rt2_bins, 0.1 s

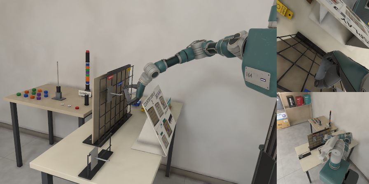R 515 -520 231, 84 -39 -37, -34 15 -93, 75, tips 15 2 125, 21 93 125, 4 91 125, -13 91 121, -27 92 108. Base. Camera 621 687 623, -14 -95 -29, -99 12 7

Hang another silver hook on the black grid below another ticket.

0 129 128 128 128 128 128 97 128 128 128 128 128 128 128 128 128 128 128 128 128 128 128 128 128 128
